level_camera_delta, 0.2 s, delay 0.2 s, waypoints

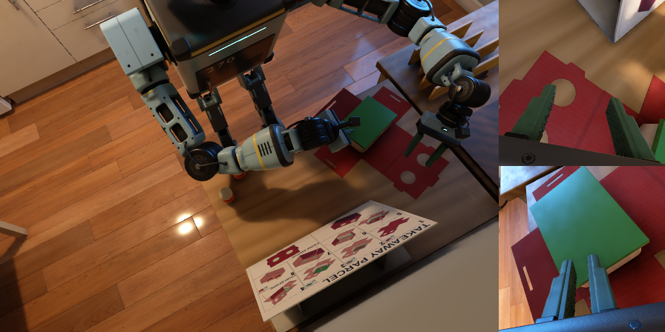R 186 949 513, 56 70 44, 42 21 -88, 14. L 372 949 408, -43 76 -49, -87 -21 44, 54. Base. Camera 1038, -10 91 39, 99 11 0

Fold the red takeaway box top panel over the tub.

R498501502496487490500 L506513479491513496500 B500501500
